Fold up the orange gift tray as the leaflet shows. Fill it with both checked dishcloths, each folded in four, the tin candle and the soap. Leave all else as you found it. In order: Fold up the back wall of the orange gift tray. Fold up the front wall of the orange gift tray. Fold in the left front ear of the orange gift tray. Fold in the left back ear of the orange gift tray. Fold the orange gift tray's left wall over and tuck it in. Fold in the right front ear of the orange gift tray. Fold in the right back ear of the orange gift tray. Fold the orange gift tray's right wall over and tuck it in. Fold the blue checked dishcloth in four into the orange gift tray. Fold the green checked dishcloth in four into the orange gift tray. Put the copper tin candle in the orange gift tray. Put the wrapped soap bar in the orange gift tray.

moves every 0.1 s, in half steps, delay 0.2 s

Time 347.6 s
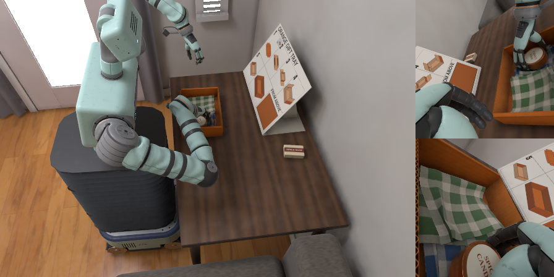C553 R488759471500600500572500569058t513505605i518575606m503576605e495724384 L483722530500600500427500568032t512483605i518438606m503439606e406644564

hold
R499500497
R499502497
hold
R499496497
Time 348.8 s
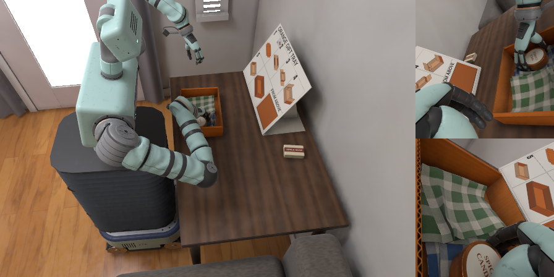C553 R488761471500600500572500569058t513505605i518575606m503576605e495725384 L483722530500600500427500568032t512483605i518438606m503439606e406644564

Rt500499500i500502500m500503500
Rt500491500i500507500m500507500
Rt500489499i500508499m500507500
Rt500489498i500507499
Rt500493498i500502499
R498496499t500495499
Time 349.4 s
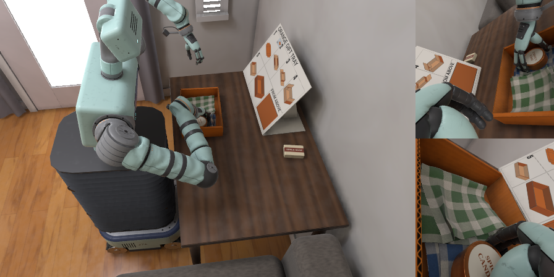C553 R488761471500600500572500569073t513497605i518583606m503583606e495725384 L483722530500600500427500568032t512483605i518438606m503439606e406644564

R498492499
R499486497t500499500
R499480497t500503501
R496472498
R498464499t500503501
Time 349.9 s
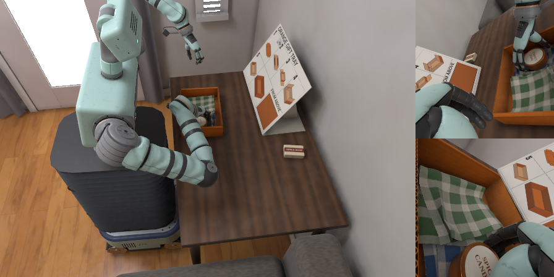C553 R488759471500600500572500569080t512491604i518583605m503584606e495724384 L483722530500600500427500568032t512483605i518438606m503439606e406644564

R499456497t500502500
R500450496
R505448494500496500500
R508450493501494498500
R505468494
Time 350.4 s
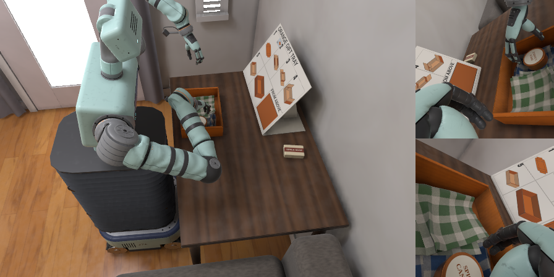C553 R488750471500600500572500569076t513495605i518583605m503584606e498720386 L483722530500600500427500568032t512483605i518438606m503439606e406644564

R502488496500498500500
hold
hold
R511494490499496497500
R525490479497492496500
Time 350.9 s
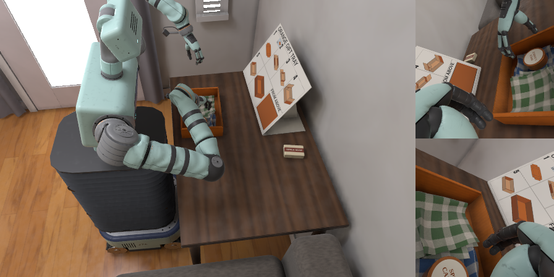C553 R490743470500600500570500572076t513495604i518583605m503584606e500716385 L483722530500600500427500568032t512483605i518438606m503439606e406644564

R534486474497490496500
R537486473495490496500
R538488471496490494500
R540488470496488494500
R546490468496488494500
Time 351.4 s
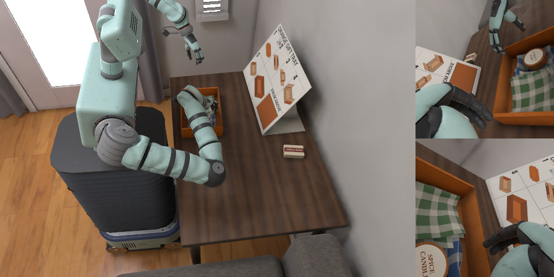C553 R498741464504600497564500577076t513495604i518583605m503584606e501713378 L483722530500600500427500568032t512483605i518438606m503439606e406644564

R546492467494488493500
R549494466494486493500
R550498464495484491500
R553498463496484489500
R554498461496484489500
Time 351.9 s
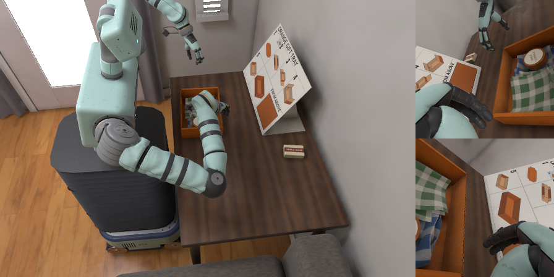C553 R510739457510599494554500584076t513495604i518583605m503584606e501709367 L483722530500600500427500568032t512483605i518438606m503439606e406644564

R555496462496484489500
R556498460494484489500
R557498463494482489500
R560498466496482489500
R560498471496484489500
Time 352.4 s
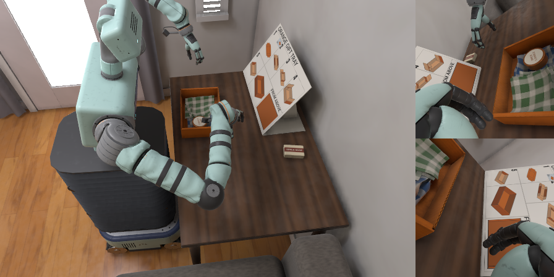C553 R528739446522597492539499592076t513495604i518583605m503584606e498707356 L483722530500600500427500568032t512483605i518438606m503439606e406644564

R561498473496486489500
R564500477497486488500
R565504479497486488500m500499500
R565510479499488488500
R566512482499488488500
